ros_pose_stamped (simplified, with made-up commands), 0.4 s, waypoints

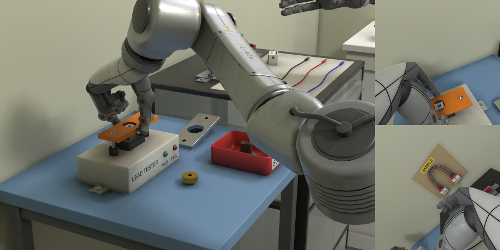R 611 -288 230, 34 93 -11, 92 -35 -14, 104, tips 9 -10 133, 25 112 135, 7 113 135, -11 113 131. L 804 156 84, -2 -28 -96, -100 3 1, 22, tips 14 -23 134, 17 -73 136, 7 -49 68, -11 -47 60. Camera 343 1008 443, 36 -86 -35, -92 -38 -1
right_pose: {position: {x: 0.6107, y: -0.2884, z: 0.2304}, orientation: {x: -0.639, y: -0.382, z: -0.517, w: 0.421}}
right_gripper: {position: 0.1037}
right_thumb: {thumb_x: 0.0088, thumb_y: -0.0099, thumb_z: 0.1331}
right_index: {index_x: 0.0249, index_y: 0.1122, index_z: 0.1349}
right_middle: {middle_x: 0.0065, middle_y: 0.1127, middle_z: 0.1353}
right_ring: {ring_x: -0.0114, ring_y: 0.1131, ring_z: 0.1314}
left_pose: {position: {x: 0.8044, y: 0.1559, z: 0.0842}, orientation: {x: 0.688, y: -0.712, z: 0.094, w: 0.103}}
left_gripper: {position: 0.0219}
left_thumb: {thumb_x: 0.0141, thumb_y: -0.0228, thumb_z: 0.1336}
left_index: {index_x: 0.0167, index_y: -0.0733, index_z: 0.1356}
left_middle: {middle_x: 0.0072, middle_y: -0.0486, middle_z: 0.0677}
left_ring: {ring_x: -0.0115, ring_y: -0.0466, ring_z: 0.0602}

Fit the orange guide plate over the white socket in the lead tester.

right_pose: {position: {x: 0.6105, y: -0.2884, z: 0.2304}, orientation: {x: -0.639, y: -0.382, z: -0.518, w: 0.422}}
left_pose: {position: {x: 0.8048, y: 0.1554, z: 0.0739}, orientation: {x: 0.688, y: -0.712, z: 0.094, w: 0.103}}
left_gripper: {position: 0.0067}
left_thumb: {thumb_x: 0.0161, thumb_y: -0.0398, thumb_z: 0.1306}
left_index: {index_x: 0.0188, index_y: -0.0570, index_z: 0.1308}
left_middle: {middle_x: 0.0072, middle_y: -0.0478, middle_z: 0.0684}
left_ring: {ring_x: -0.0115, ring_y: -0.0467, ring_z: 0.0602}
